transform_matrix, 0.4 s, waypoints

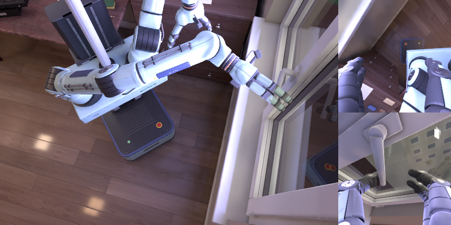R 680 414 1450, 90 37 -22, 35 -32 88, 68, tips 0 -46 176, 15 44 178, -15 44 178. L 225 362 1301, 0 0 -100, 0 -100 0, 152, tips 0 92 177, 15 -91 178, -15 -91 178. Camera 819 -8 2235, -33 12 -93, 49 87 -6
right matrix: -0.256 0.352 0.900 0.680 0.871 -0.321 0.373 0.414 0.420 0.879 -0.224 1.450; gripper: 0.068; thumb: 0.000 -0.046 0.176; index: 0.015 0.044 0.178; middle: -0.015 0.044 0.178
left matrix: 1.000 0.000 0.000 0.225 0.000 -1.000 -0.002 0.362 0.000 0.002 -1.000 1.301; gripper: 0.152; thumb: 0.000 0.092 0.177; index: 0.015 -0.091 0.178; middle: -0.015 -0.091 0.178

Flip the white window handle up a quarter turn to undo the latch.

right matrix: -0.322 0.126 0.938 0.680 0.933 -0.127 0.337 0.409 0.161 0.984 -0.077 1.499; gripper: 0.052; thumb: 0.000 -0.013 0.168; index: 0.015 0.045 0.178; middle: -0.015 0.045 0.178
left matrix: 1.000 0.001 0.000 0.224 0.001 -1.000 -0.001 0.360 0.000 0.001 -1.000 1.301
